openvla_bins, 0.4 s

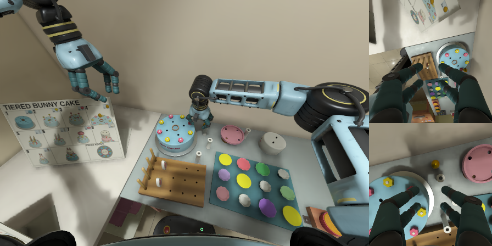R 72 -6 594, 8 47 88, 90 34 -27, 40, tips 18 -28 131, 19 28 131, -19 28 131, -19 -28 131. L -236 -89 366, 16 71 69, 45 -67 59, 29, tips 19 23 131, 19 -22 131, -19 -22 131, -19 23 131. Base. Camera 579, 0 -66 -75

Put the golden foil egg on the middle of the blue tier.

132 125 133 132 154 178 92 128 128 128 128 128 128 128 128 128 128 128 128 128 128 128 128 128 128 67 128 128 128 128 128 128 128 128 128 128 128 128 128 128 128
